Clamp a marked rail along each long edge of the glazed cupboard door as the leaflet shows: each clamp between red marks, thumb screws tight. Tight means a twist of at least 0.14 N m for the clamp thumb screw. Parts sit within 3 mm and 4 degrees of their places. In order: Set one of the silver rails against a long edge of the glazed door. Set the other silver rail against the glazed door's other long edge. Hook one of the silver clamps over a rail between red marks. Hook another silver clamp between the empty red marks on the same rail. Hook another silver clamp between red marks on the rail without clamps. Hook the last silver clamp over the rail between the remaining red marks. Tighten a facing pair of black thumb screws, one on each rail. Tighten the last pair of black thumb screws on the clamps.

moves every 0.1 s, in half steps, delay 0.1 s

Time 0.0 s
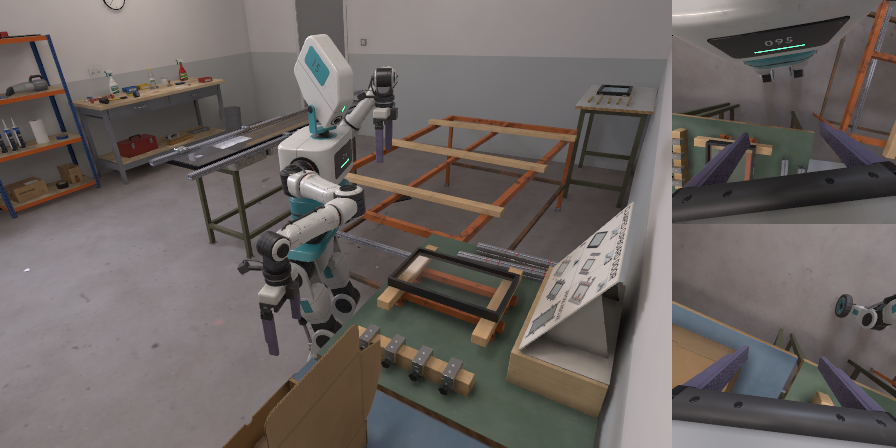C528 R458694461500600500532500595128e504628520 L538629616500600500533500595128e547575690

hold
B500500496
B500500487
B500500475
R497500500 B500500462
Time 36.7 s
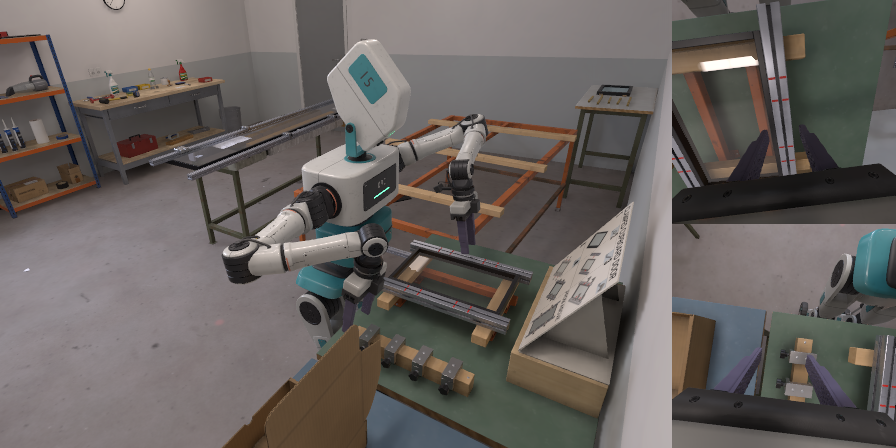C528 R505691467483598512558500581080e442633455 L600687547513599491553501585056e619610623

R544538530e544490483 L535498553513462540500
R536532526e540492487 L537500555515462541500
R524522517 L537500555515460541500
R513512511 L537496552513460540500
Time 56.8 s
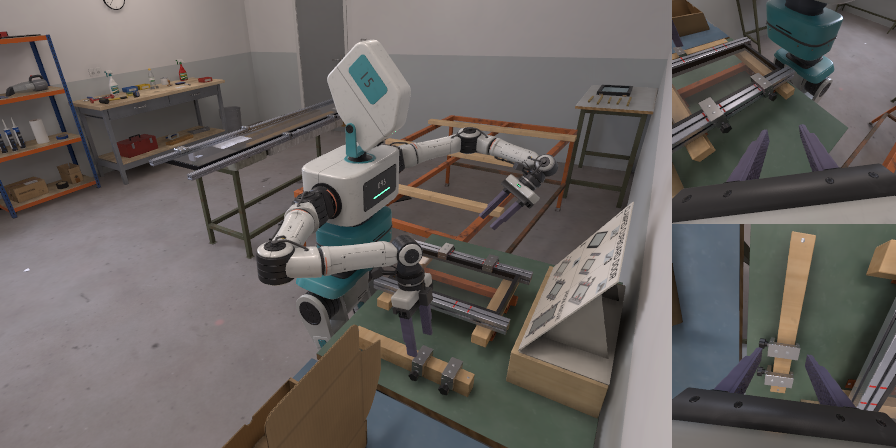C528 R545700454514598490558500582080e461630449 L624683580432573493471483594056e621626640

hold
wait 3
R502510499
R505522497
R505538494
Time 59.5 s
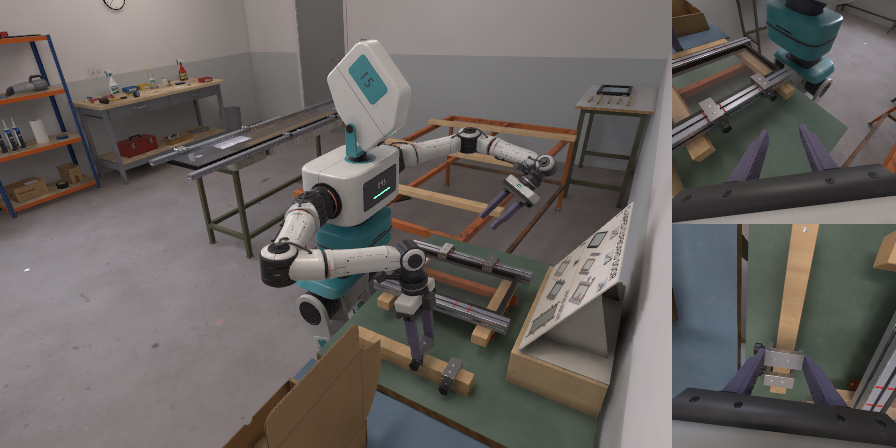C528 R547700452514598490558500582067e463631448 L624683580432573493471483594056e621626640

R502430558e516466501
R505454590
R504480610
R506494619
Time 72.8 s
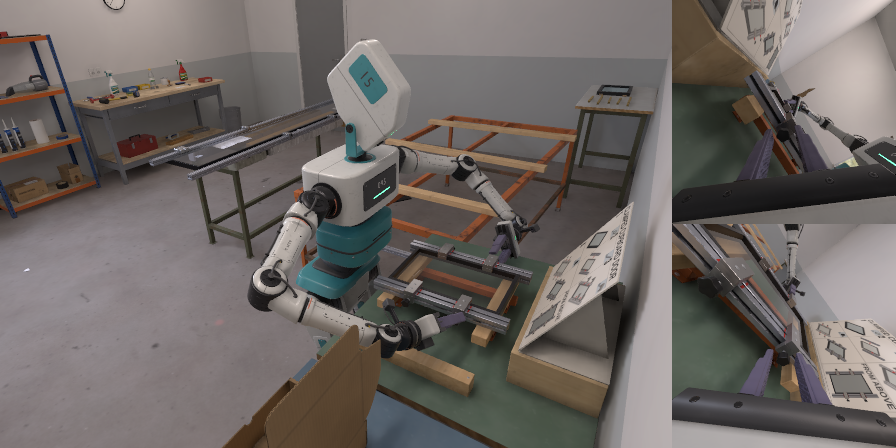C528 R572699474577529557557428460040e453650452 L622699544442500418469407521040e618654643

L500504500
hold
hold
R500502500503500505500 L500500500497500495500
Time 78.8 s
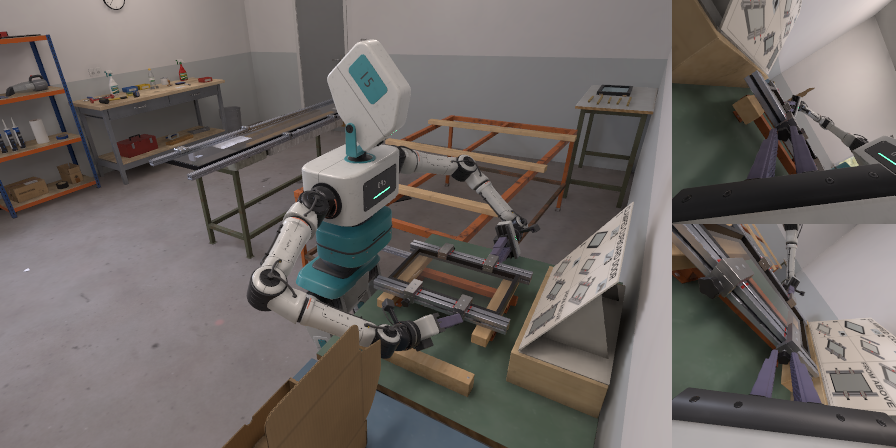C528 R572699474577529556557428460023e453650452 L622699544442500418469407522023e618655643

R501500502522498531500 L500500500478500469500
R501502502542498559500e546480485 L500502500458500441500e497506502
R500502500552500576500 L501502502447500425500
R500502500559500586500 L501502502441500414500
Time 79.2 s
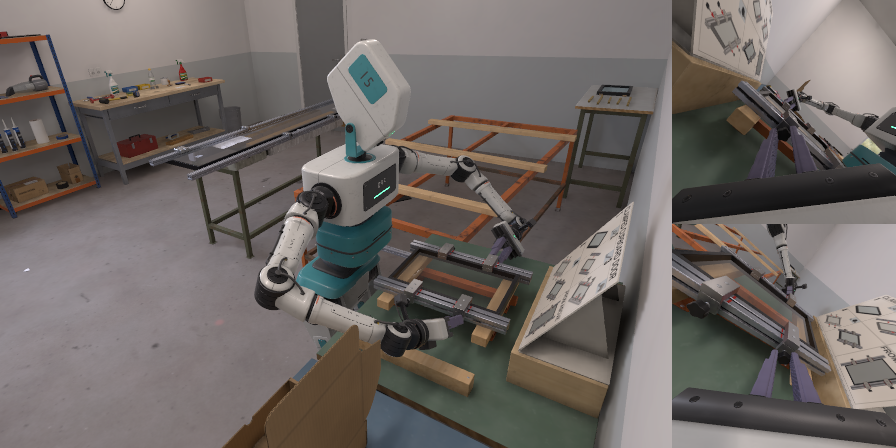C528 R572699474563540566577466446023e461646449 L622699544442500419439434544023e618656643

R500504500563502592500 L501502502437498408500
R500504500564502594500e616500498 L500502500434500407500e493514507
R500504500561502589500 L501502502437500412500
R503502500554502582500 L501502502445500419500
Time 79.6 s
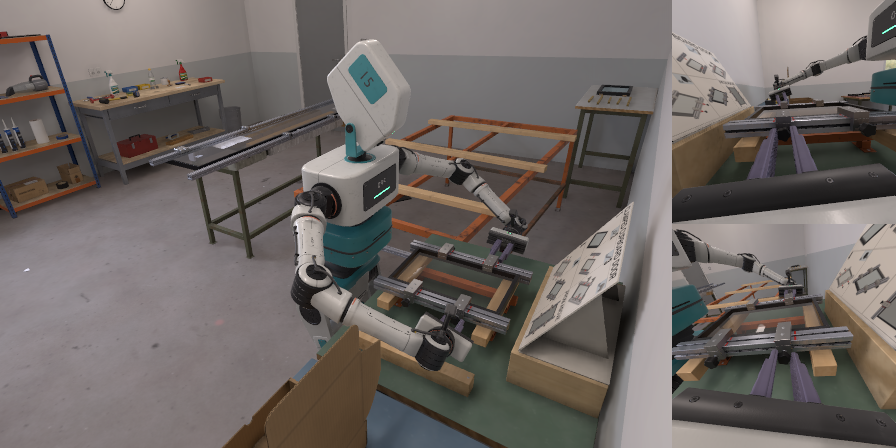C528 R572699474538538584576538448023e479646448 L621699544442500418418501558023e616659645

R501502502547502572510 L501502502452500429510
R501502502528500544508 L501502502469500456508
R501502502510500515500
hold
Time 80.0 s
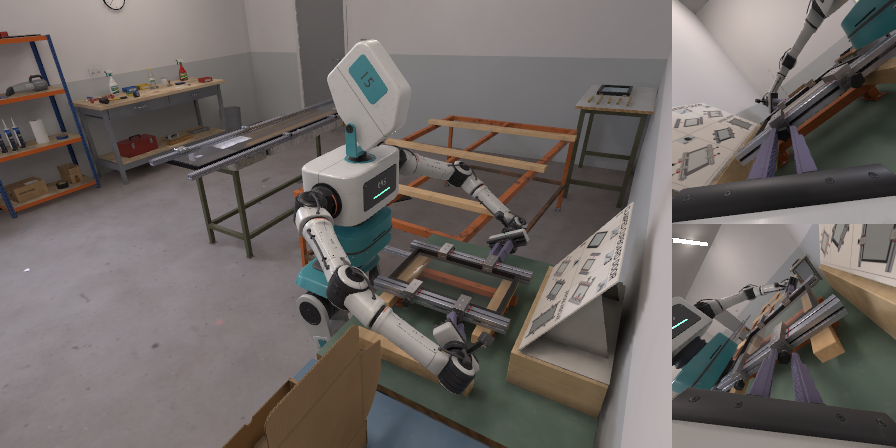C528 R572699474525526593551578465033e500652453 L622700544442500418429550550031e615662646

L500498500
hold
hold
hold
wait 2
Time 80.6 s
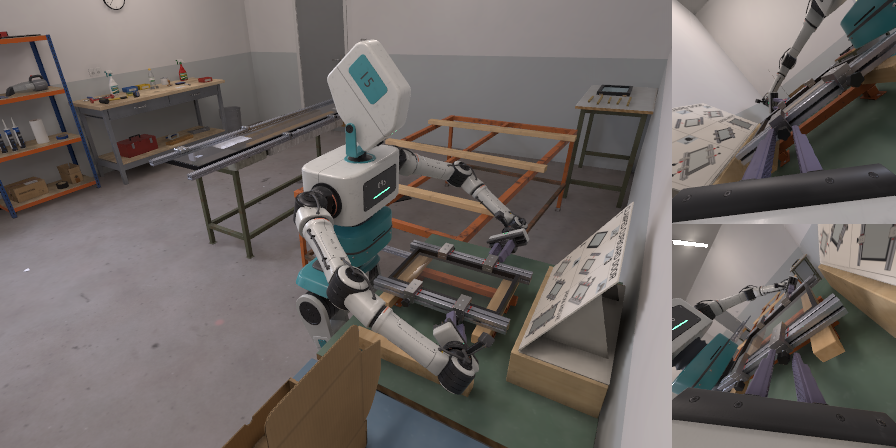C528 R572699474525526593551578464031e500653453 L622699544442500418429550550031e615662646

R501502502479500471500 L499498498522500531500e505488497
R501502502457500440500 L499498498544500562500
R500498500446500421500 L499496498554500577500
R500498500440500412500e378474484 L499500498559500586500e509484491
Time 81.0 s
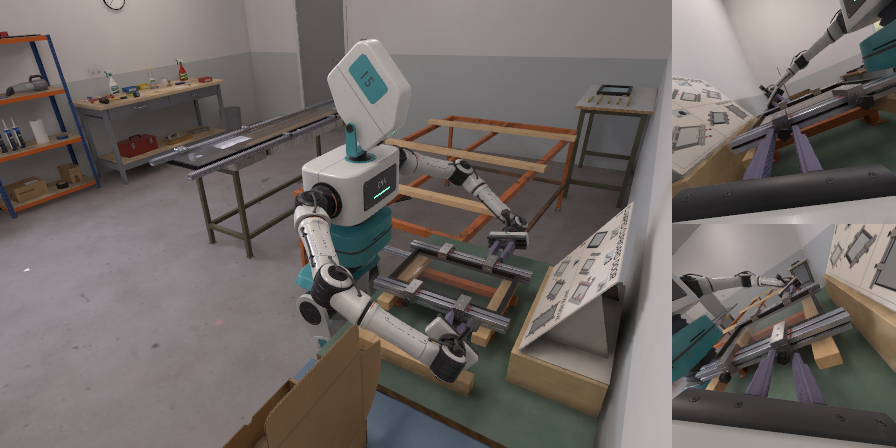C528 R572699474534536587570552451031e491649450 L622699544442500418419516557031e616660645

R500500500437502408500 L502502499563500592500
R500498500436502406500 L500500500566500593500
R500498500437500412500 L499500498563500588500
R500498500443500420500 L500500500557498580500e507484495
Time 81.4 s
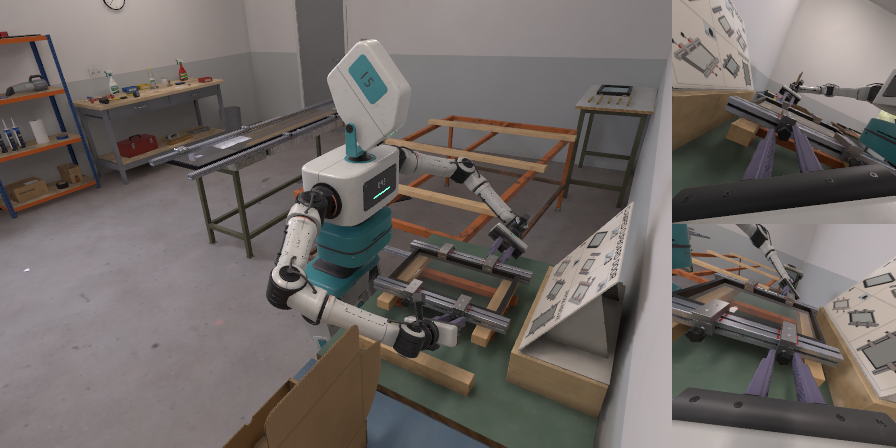C528 R572699474566539565575462447031e460647450 L621699544442500418441430541031e618656643

R500500500450500430487 L500502500550500570487
R499500498470500458500 L500500500530500542500
R499500498490500485500 L500500500510500515500
hold
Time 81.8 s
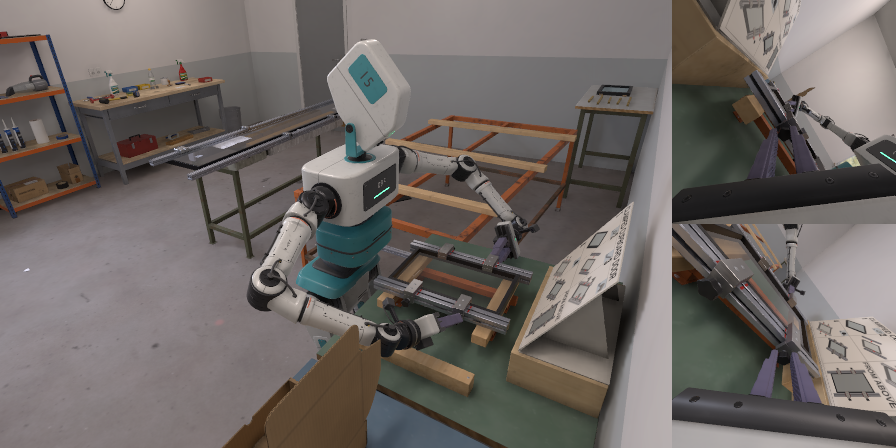C528 R572699474577530556557428460023e453650452 L621699544442500418469407522023e618655642

R501500502503498505500 L500502500497500495500
R501500502524498530494e523486491 L500502500478500469495
R503500500543500558500 L500500500458500441500
R502502499554500577500 L503500500447500425500
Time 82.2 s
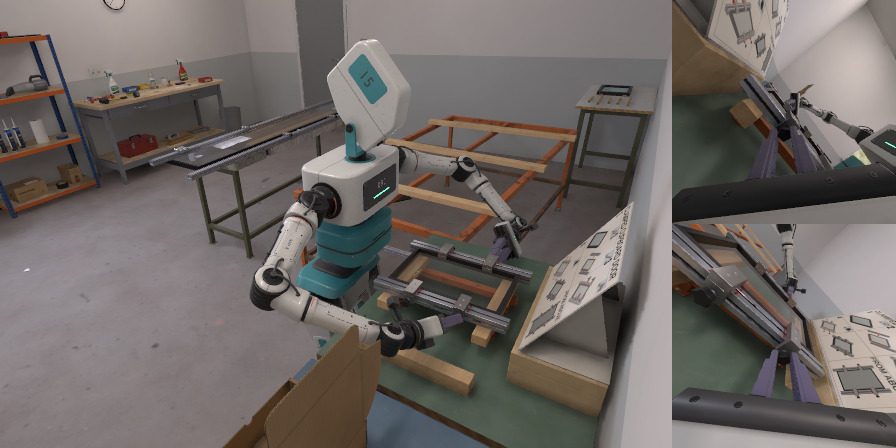C528 R572699474570536562570450450023e458647450 L621699544442500418450421536022e618656643

R500504500560500588500 L501500502441500414500e494510509
R500504500563500592500 L500500500438500409500
R500502500564502594500e616498498 L500500500435500409500
R500502500561502589500 L501502502439500414500
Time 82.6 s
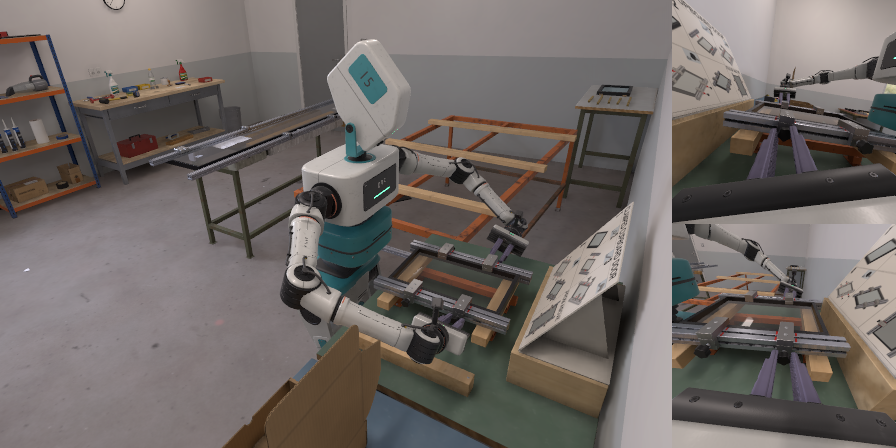C528 R572699474542540582578530445023e480646448 L621699544442500418419490557022e616659645

R502502499555502581500 L503500500445500419500e495508503
R500502500548500571510 L501500502452500429510
R501500502528500544508 L501500502469500456508
hold
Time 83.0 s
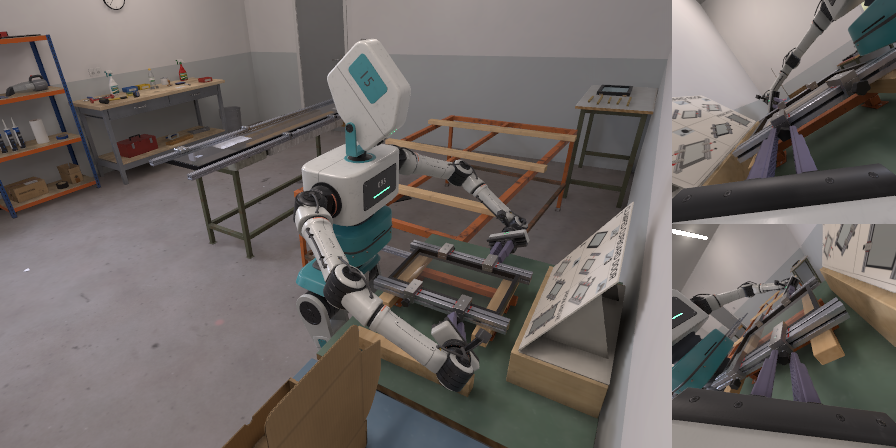C528 R572699474525527593553577464023e498651452 L622699544442500418428546551022e615661645

R500500500501502502500
hold
hold
R500500500497500495500 L499500498503500505500
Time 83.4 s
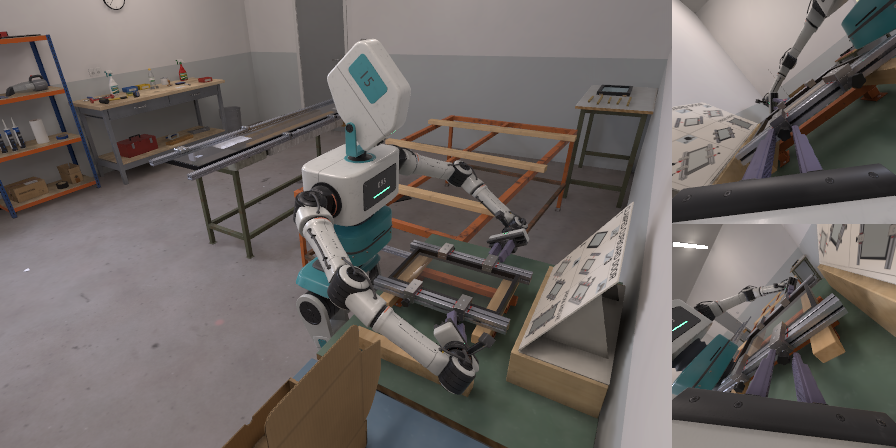C528 R572699474525526593550579465031e501653453 L622699544442500418429549550030e615661646

R499500498479500471500 L500500500521500529500
R499500498459500443500 L498500501539500555500
R497498500448500427500 L498498501551500572500e508482497
R498498501440500415500 L498498501557500584500
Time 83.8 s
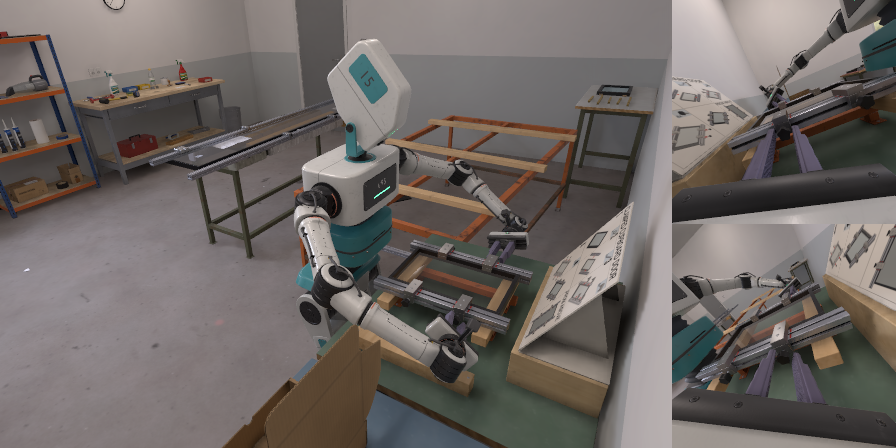C528 R572699474534536587569553451031e491649450 L621699544442500418419516557030e615661645

R500500500437500408500e381488494 L500500500562500591500
R500500500437500408500 L500500500565500591500
R500502500439500411500 L502500499563500588500e507482493
R500500500444500417500 L500500500558500582500
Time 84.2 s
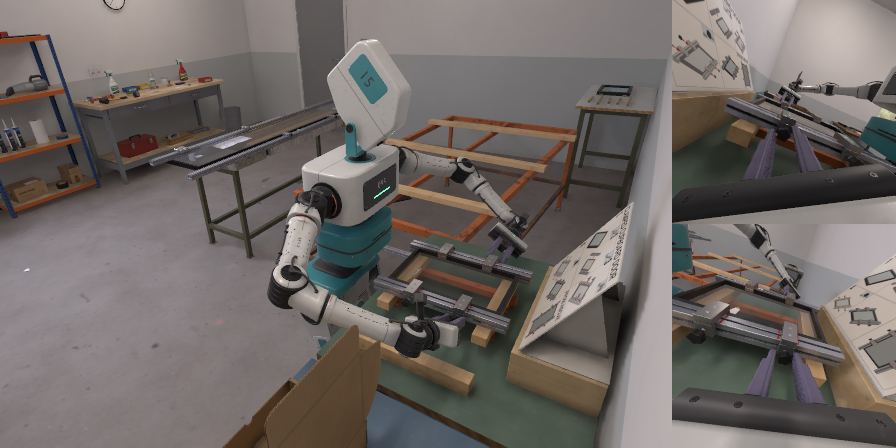C528 R572699474565539565576464446031e461647449 L621699544442500418440432542030e618656644

R500500500448500427487 L499500498551500572487
R499500498468500454500 L499500498532500546500
R499500498488500484500
R502500499498500497500
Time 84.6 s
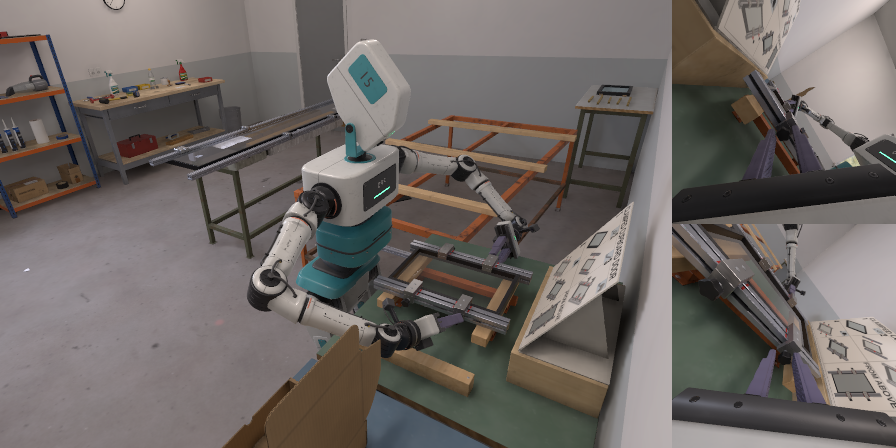C528 R572699474577530556557428460031e453650452 L621699544442500419469407522030e618655643

L501500502500500500500
hold
R501500502502500503494 L500500500498498497500
R501500502520500528500e521486492 L500500500480500472494e500500500
R501500502541498557500 L500502500459500443500
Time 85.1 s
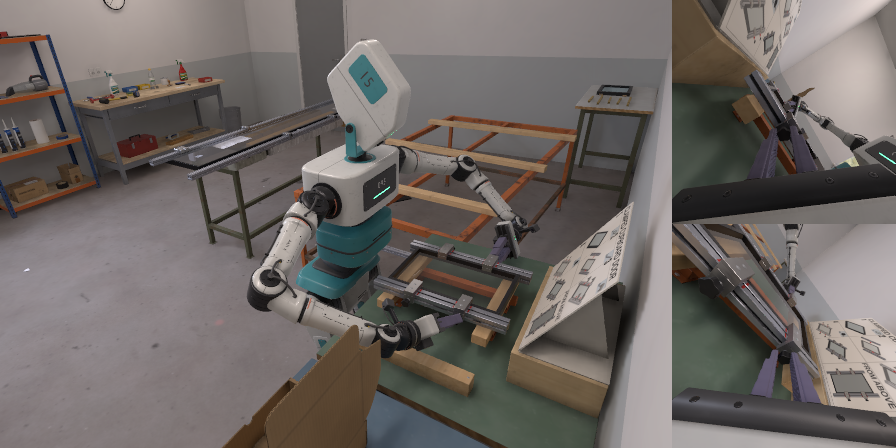C528 R572699474576531557559431458023e454649451 L621699544443500418466409524023e618655643

R501502502553498575500 L500502500448500427500
R501502502560500585500 L501504502443500416500
R501502502563502592500e602488489 L503502500438500409500e495510506
R502502499564502594500 L503502500437500408500
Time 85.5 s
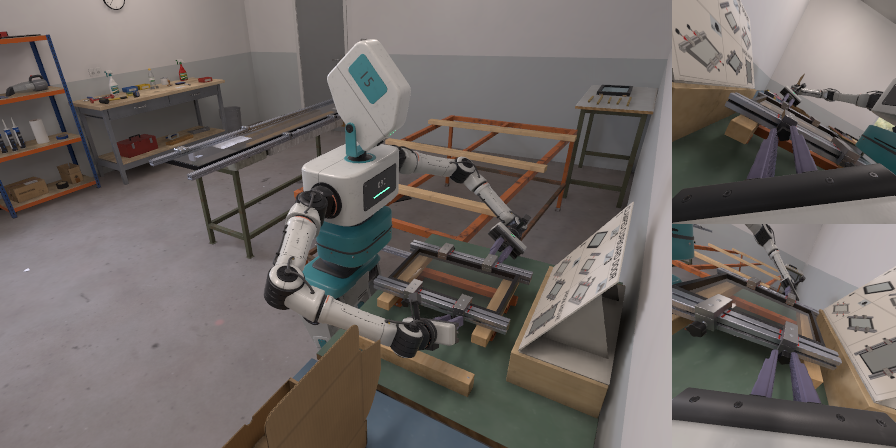C528 R572699474554542574582495443023e472646448 L621699544442500418426458552023e617658644

R502502499562502591500 L502502499439500411500
R501502502556502583500 L502502499444498417500
R501500502549500573510 L502500499451498427510e496508505
R501500502531500547508 L500500500469500453508
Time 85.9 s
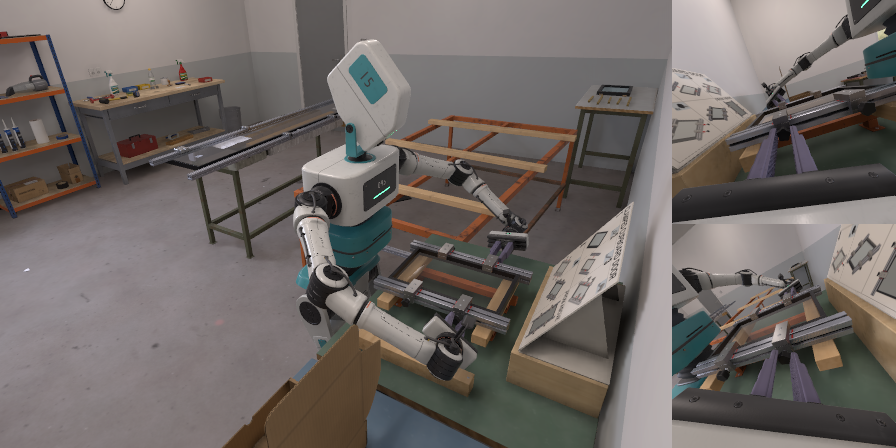C528 R572699474529531591561568458023e497651452 L621699544443500418423534554023e615661646

hold
L500502500498500497500
R500502500500500500500
hold
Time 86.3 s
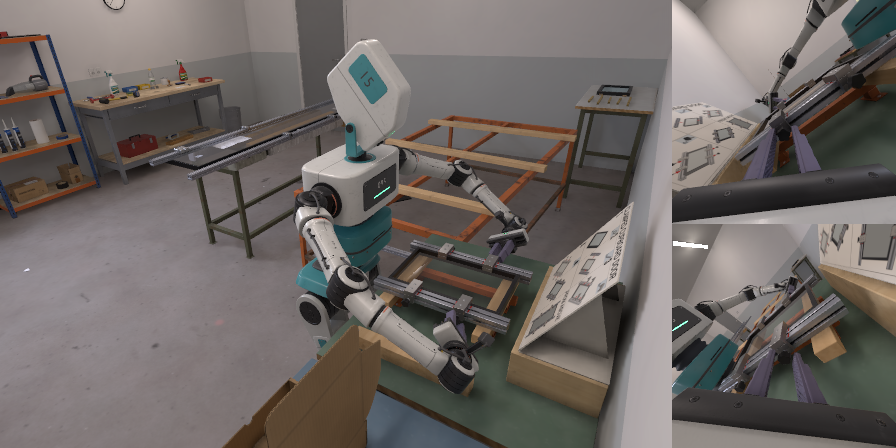C528 R572699474525526593550579465031e500653453 L621700544442500418429549550031e615661645

R503500500498500497500 L500498500503500505500
R502500499479500471500 L498498501521500529500
R502502499458500441500e413460471 L498498501542500559500
R499500498444502422500 L498498501554500577500
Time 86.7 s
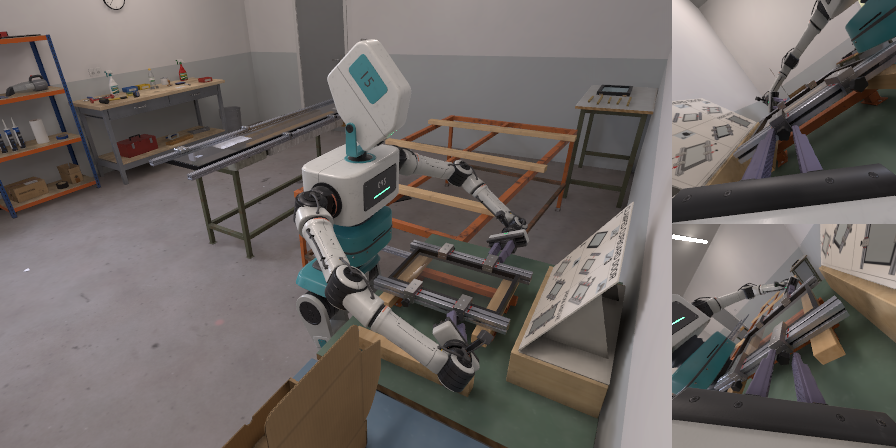C528 R573699474527529592557572460031e497651452 L622699544442500418425539553031e615661646

R499500498439500411500 L500500500559500586500
R499498498437500408500 L500500500562500591500e509482491
R500500500437500408500e389496506 L502500499566500593500
R500498500439500411500 L500498500563500588500
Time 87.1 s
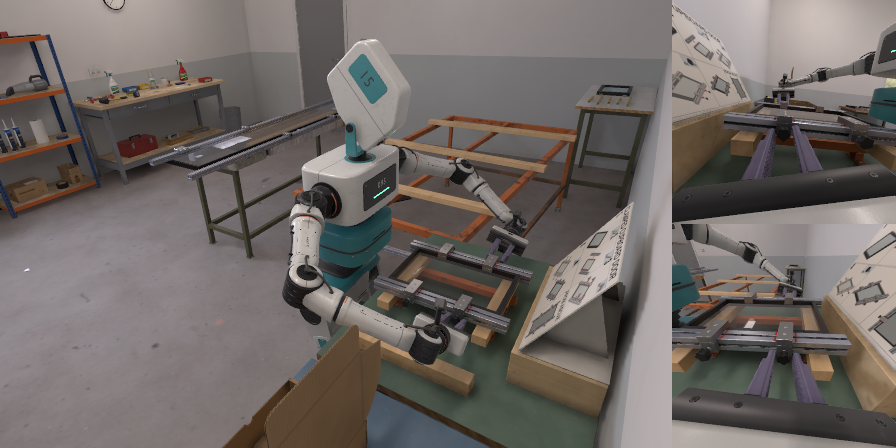C528 R572699474551542575582503442031e471646448 L621699544442500418424465554031e617658644

R500500500442500418500 L500500500555500581500
R499500498450500430487 L500500500548500571487
R499500498470500458500 L502500499530500542500
R500500500488500484500
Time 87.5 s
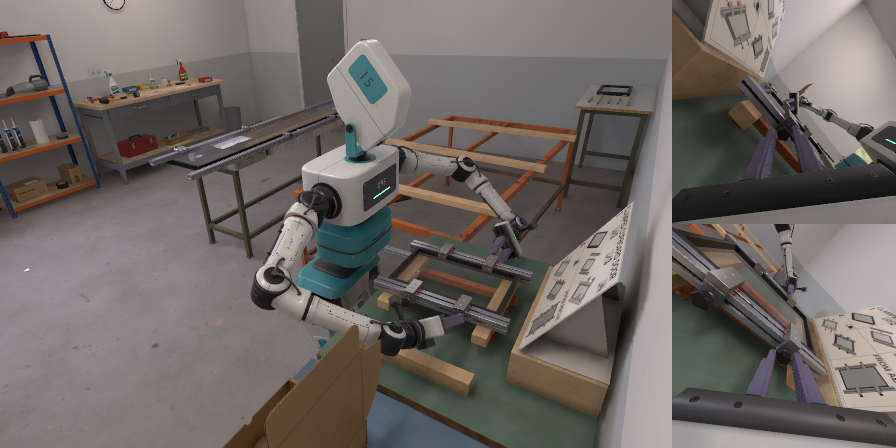C528 R572699474576531557559431458031e453649452 L622699544442500418467409524031e618655643

hold
L500500500500500500500
hold
R500500500505500507494 L500500500497500495494
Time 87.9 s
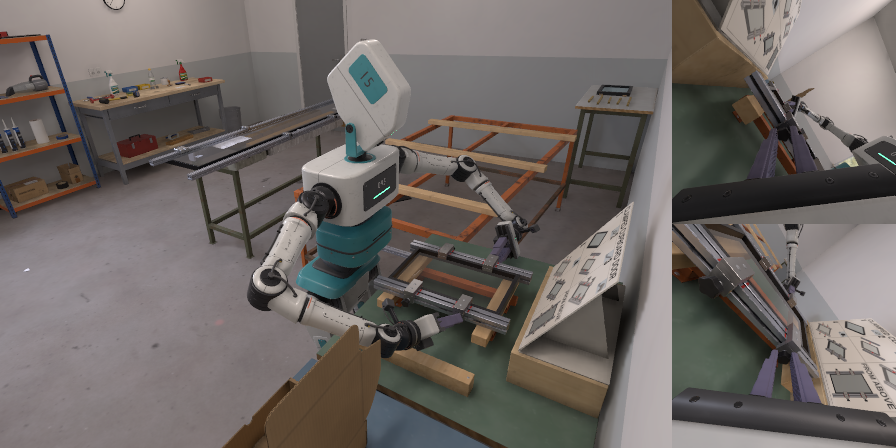C528 R572699474577529556556428460023e453649452 L622699544442500418470407522023e618655643

R501502502522500531500 L500500500480500468500e500498503
R503502500542500559500 L500502500460500440500
R503502500554500577500 L500502500447500425500
R503502500561500586500e589482483 L500504500441500417500e491512509
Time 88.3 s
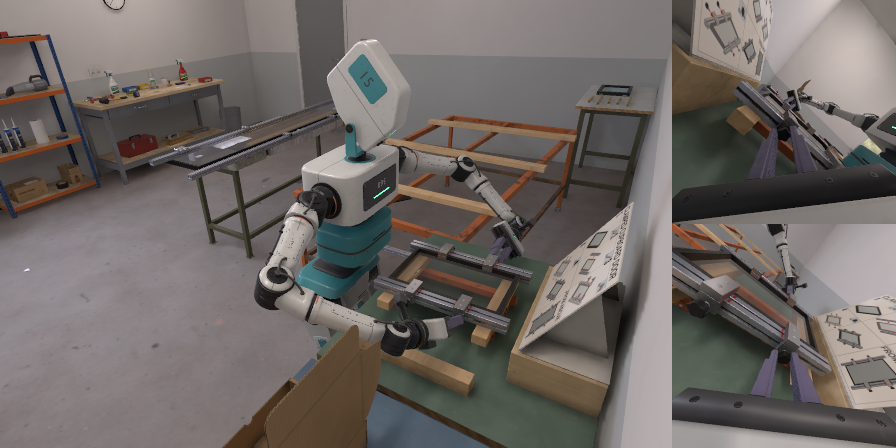C528 R572699474567538564574458448023e457648450 L621699544442500418444427540023e618655643

R501502502563500592500 L500502500438500409500
R502502499564500594500 L500502500437500408500
R502502499561502589500 L501502502439500411500
R501502502553502582500 L501502502443500420500e495510503
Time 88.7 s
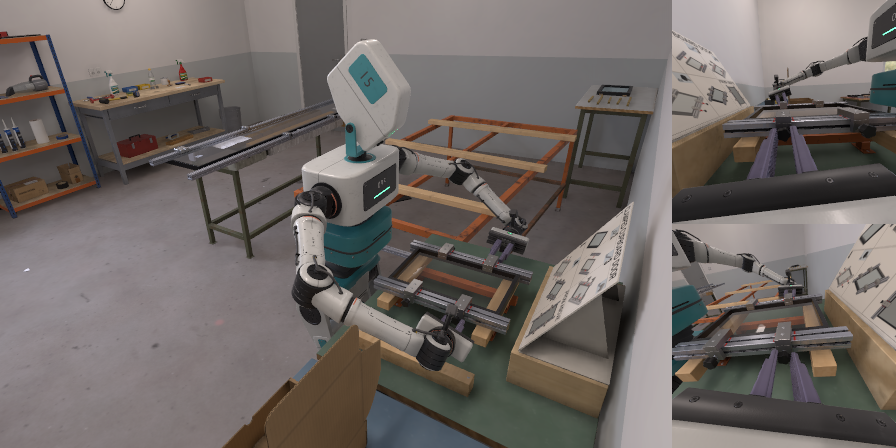C528 R572699474536536586572548450023e486648449 L621699544442500418419510558023e616660645

R501502502548500571510 L501502502450500430510
R501500502530500545508 L500502500470500458508
L500502500491500484500
L500500500
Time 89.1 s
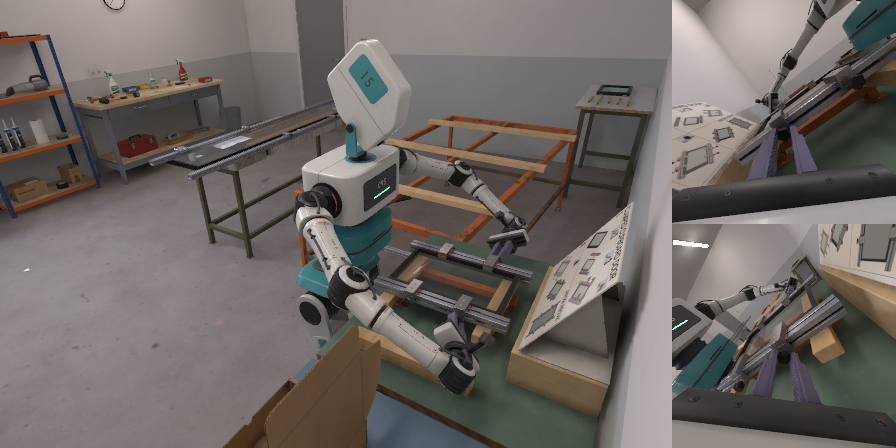C528 R572699474525526593550579465033e501653453 L621700544442500418429549550031e615661646

L502498499500500500500
hold
hold
hold
R501502502480500468500 L500498500522500531500
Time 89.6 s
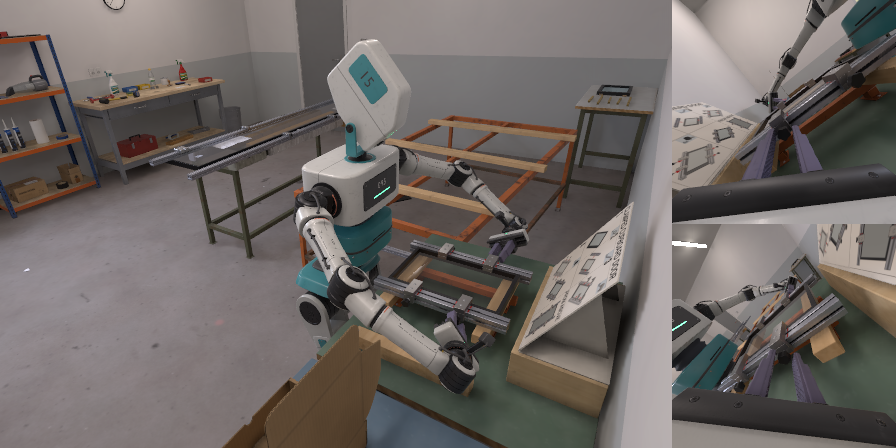C528 R572699474525526593550579464031e500653453 L622699544442500418429549550031e615661645

R501504502458500437500e409460469 L502498499544500562500
R500500500444500422500 L500498497553500578500
R500500500439500414500 L499500498559500586500e507482493
R502498499437500408500 L500502500564500590500
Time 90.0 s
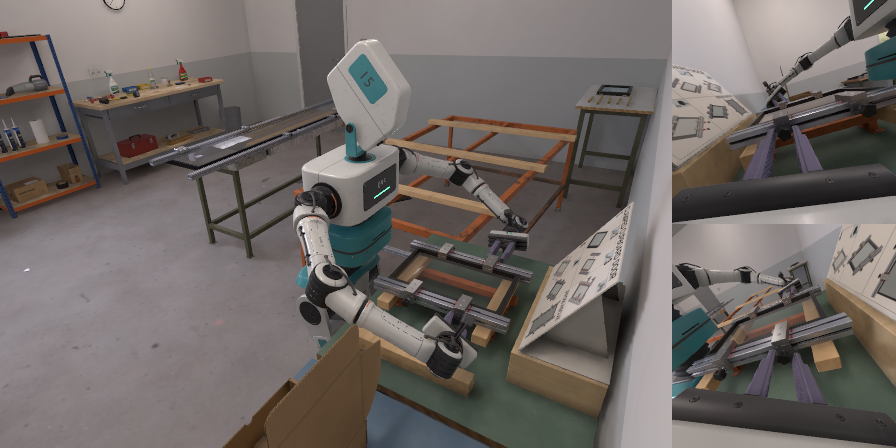C528 R573700475537538585574543448031e485647449 L622699544442500418419505558031e616660644

R500498500437500408500 L500500500565500591500
R500498500439500411500e406510513 L500500500563500588500
R500498500444500417500 L500500500557500580500
R499498498450500430487 L500502500550498570487e505486497
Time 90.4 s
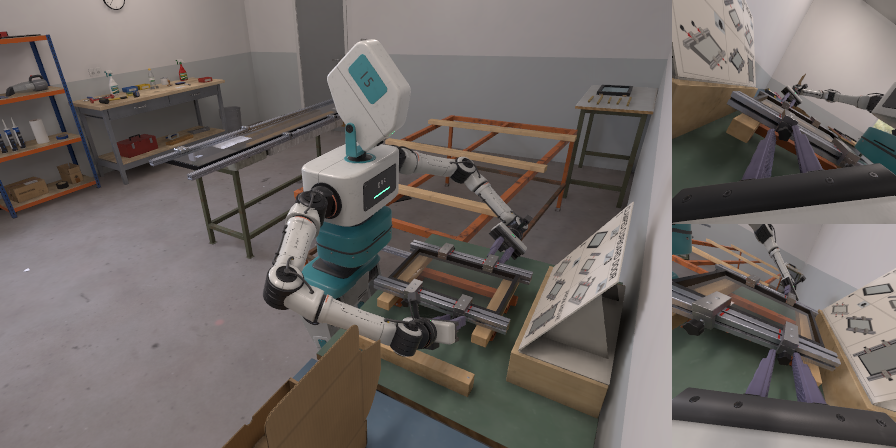C528 R573699475568537563572454449031e457648450 L622699544442500419447424537031e618656643

R499500498470500458500 L500502500528498544500
L500500500510500515500
hold
R501500502500500500500 L500500500500500500500
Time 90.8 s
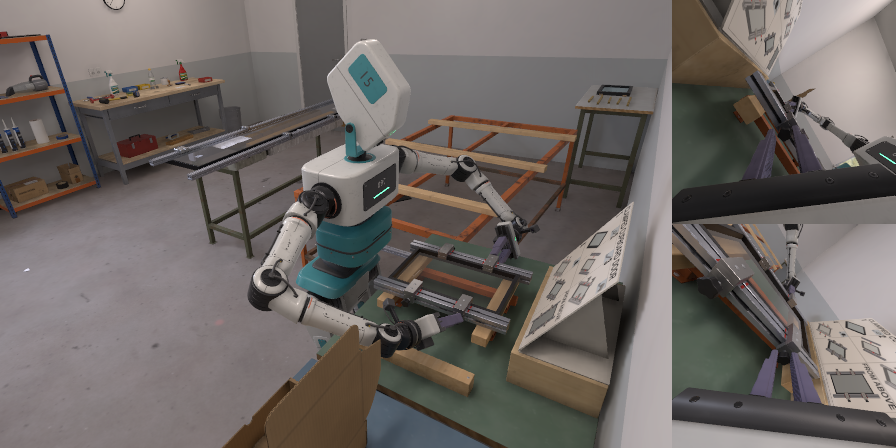C528 R573699474577529556557428460023e453649452 L622699544443500418469407521027e618655642

R501500502500500500494
R501500502503500505500 L500500500497500495500
R501502502522500531500 L500500500478500469495
R501502502542500559500 L500502500458500441500
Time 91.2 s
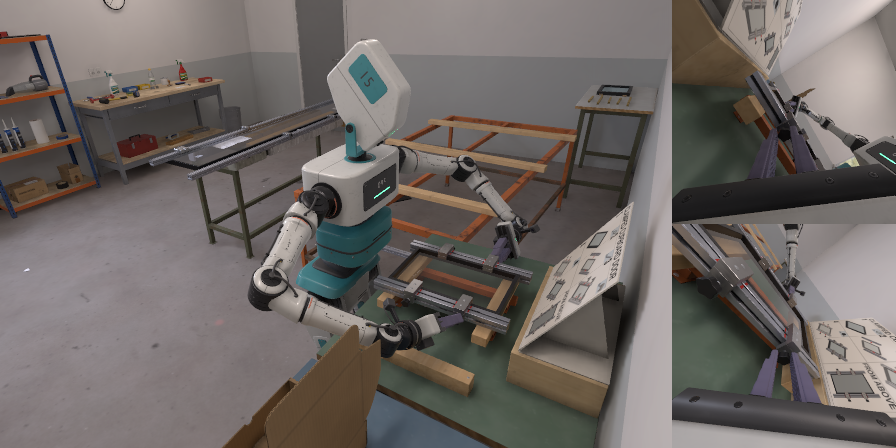C528 R573699474577530557558429459023e453649452 L622699544443500418468408522022e618655642

R501502502553500575500e568480481 L501502502448500424500e496510505
R503502500560500585500 L501500502443500416500
R503504500565502591500 L502500499439500411500
R501504502564502594500 L502500499436500410500e493514505
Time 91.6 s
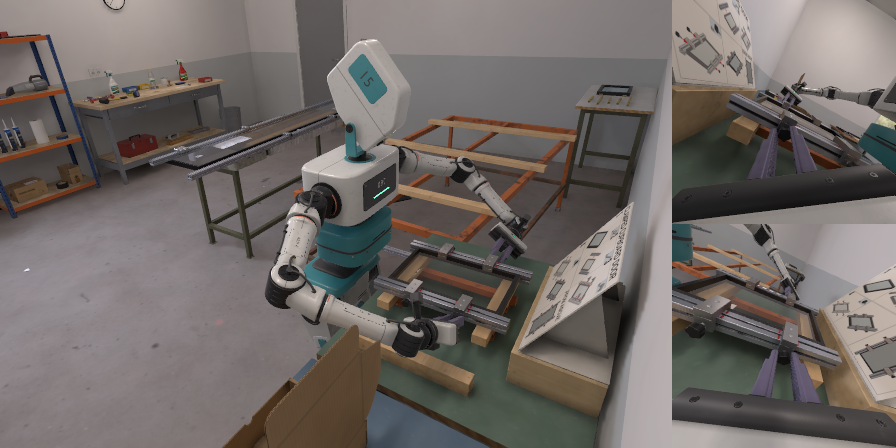C528 R573699474557541571581486443023e467646448 L622699544443500418429450550022e617657644

R501504502561500589500 L500500500437500412500
R503504500556500583500 L500500500444500417500
R501502502547502572510 L501500502452500429510
R501502502526502543508 L501500502471500459508
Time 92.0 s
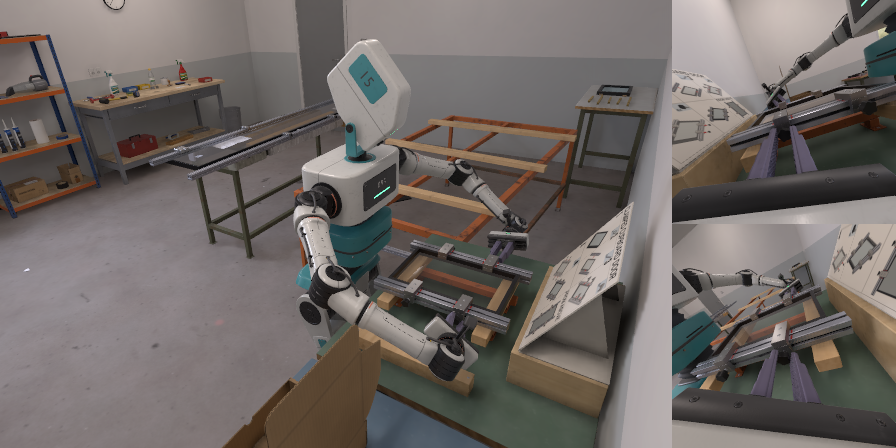C528 R573699474530532590565562456023e493650450 L622699544443500418421527555022e616660645

L500502500491500487500
R501502502501500502500 L500500500
hold
hold
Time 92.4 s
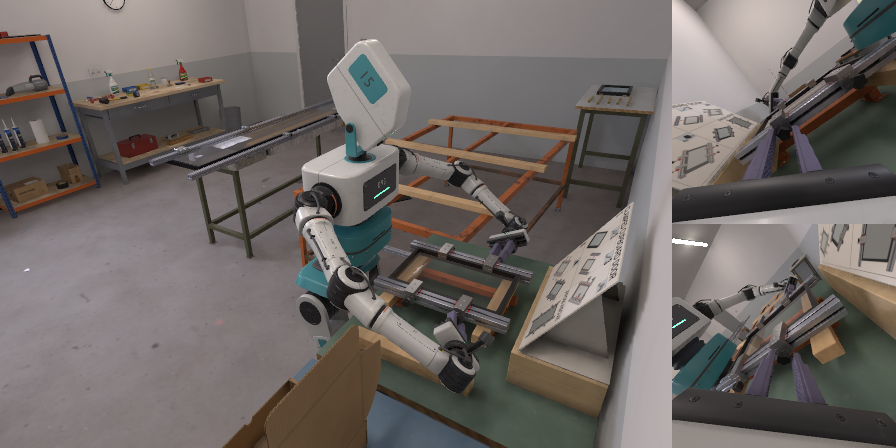C528 R573699475525526593551578464033e500653453 L622699544442500418428548551030e615662646

R500500497495502493500 L500500500505500507500
R499500498476502466500e448468478 L500500500523500533500e506488498
R497498500457500440500 L498500501543500560500
R496498501446500423500 L498498501553500578500
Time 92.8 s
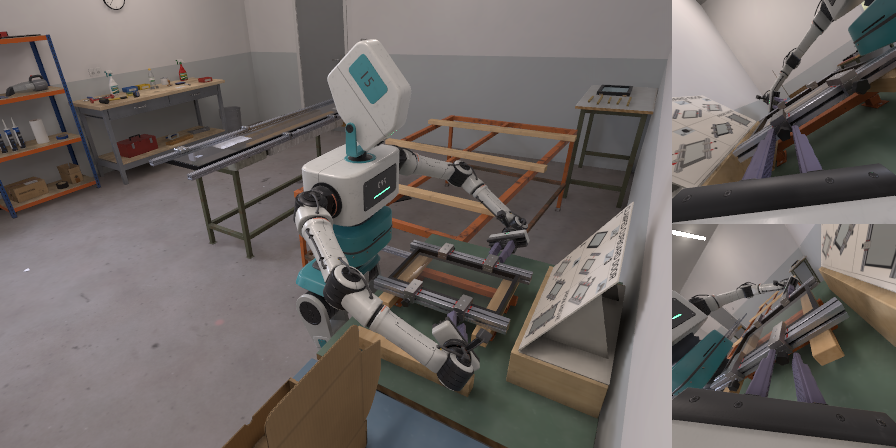C528 R573700475530533590563564455031e490648449 L622699544442500418422528555030e616660645

R500500500440500412500 L500500500559500586500
R500500500437500408500 L500500500563500588500e509482491
R500500500437500408500 L500498500564500590500
R500498500439500414500 L500500500560500588500
